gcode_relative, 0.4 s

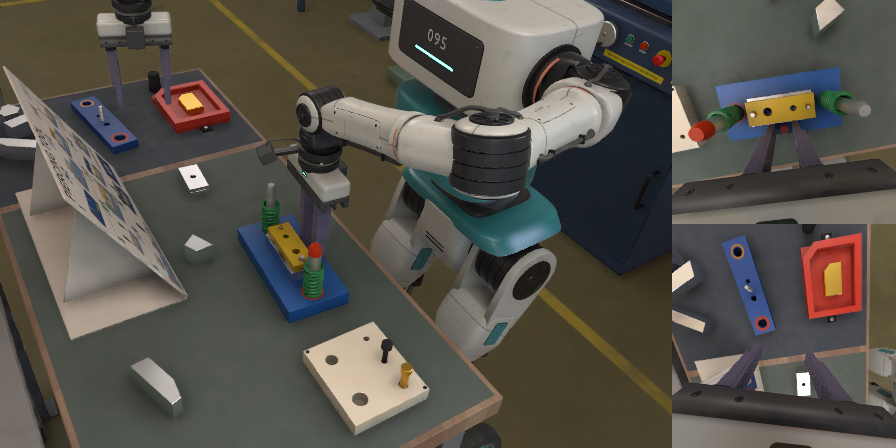R 522 -406 978, 0 0 -100, -95 30 0, 78. L 391 47 899, 1 0 -100, -6 -100 0, 31. Base. Camera 830 757 1634, -43 -64 -64, -85 52 7

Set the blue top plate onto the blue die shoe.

T1 G91 G1 X9.0 Y-19.7 Z-2.3 A1.3 B-0.5 C24.6 S78.2
T2 G91 G1 X-3.3 Y38.5 Z48.4
